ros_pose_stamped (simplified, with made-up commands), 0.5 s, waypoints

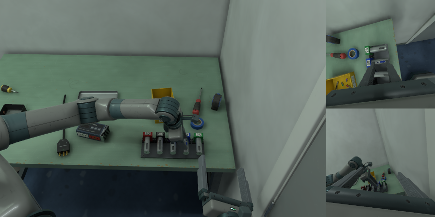R 580 -354 292, 75 65 -7, 57 -71 -42, 128. L 699 -117 84, 31 -9 -95, -73 -66 -18, 38. Camera 97 -559 1081, 50 46 -73, 68 -73 0
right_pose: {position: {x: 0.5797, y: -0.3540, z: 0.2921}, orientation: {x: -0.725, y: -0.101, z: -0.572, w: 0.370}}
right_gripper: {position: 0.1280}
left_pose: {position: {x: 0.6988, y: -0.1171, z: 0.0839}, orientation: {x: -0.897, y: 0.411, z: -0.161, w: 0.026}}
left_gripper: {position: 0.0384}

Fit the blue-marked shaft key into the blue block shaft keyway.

right_pose: {position: {x: 0.5796, y: -0.3537, z: 0.2922}, orientation: {x: -0.725, y: -0.102, z: -0.572, w: 0.370}}
left_pose: {position: {x: 0.6985, y: -0.1170, z: 0.0677}, orientation: {x: -0.898, y: 0.414, z: -0.138, w: 0.052}}
left_gripper: {position: 0.0275}
